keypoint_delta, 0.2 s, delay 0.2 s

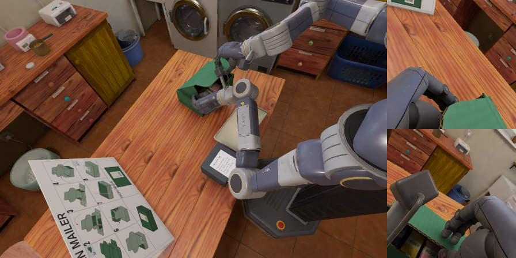R 63 517 548, -18 97 14, -76 -22 61, 12, tips 15 31 126, 24 59 126, 6 57 124, -10 40 66, -22 39 59. L -51 620 507, -41 53 74, 76 -24 60, 0, tips 13 -37 124, 23 -51 125, 7 -51 125, -10 -42 56, -22 -41 51. Base. Camera 1550, -9 87 49, 99 10 0

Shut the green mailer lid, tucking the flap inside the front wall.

R499504502493498507511503493t500512496i500500500m500503503r500500500l500500500 L500498500505500503498502498t501502500i500498500m500499500r500500500l500500500 B500500500
